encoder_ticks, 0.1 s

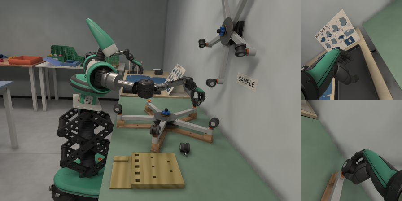R joints 95 48 -78 69 80 -47 5, 734 -275 130, 18 6 -98, 94 28 19, 41, tips 17 19 124, 20 73 125, 5 78 126, -13 65 121, -27 69 110. L joints 66 99 -39 116 91 -65 17, 478 401 207, 0 -1 -100, -100 9 0, 54, tips 15 -12 124, 21 -81 125, 4 -82 126, -12 -82 121, -27 -84 110. Torso joints 171. Base. Camera -96 -1515 590, 34 89 -31, 94 -34 6
3133,2593,1159,2834,2955,1519,2106,41,17,19,124,20,73,125,5,78,126,-13,65,121,-27,69,110,2797,3170,1605,3367,3089,1309,2238,54,15,-12,124,21,-81,125,4,-82,126,-12,-82,121,-27,-84,110,171,0,0,2048

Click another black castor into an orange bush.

3132,2593,1163,2828,2957,1523,2104,26,22,71,100,20,45,116,5,58,121,-13,63,120,-27,69,110,2797,3166,1607,3367,3085,1306,2240,54,15,-12,124,21,-82,125,5,-82,125,-12,-82,121,-27,-84,110,171,0,0,2048
